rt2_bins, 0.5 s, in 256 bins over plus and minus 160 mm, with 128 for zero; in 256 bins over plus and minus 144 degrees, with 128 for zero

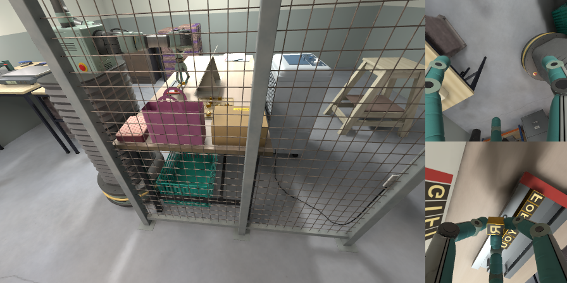R 432 -415 70, -1 0 -100, 2 100 0, 20, tips 0 -22 146, 17 10 146, -10 6 142. L 468 413 270, 0 0 -100, 0 -100 0, 142, tips 0 82 147, 71 -41 147, -71 -41 147. Base. Camera -905 -906 579, 76 16 -63, 17 -98 -5

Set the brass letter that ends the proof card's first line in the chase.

0 172 158 123 128 128 111 246 128 128 128 129 127 127 127 129 128 128 128 128 128 128 128 0 128 128 128 128 128 128 128 128 128 128 128 128
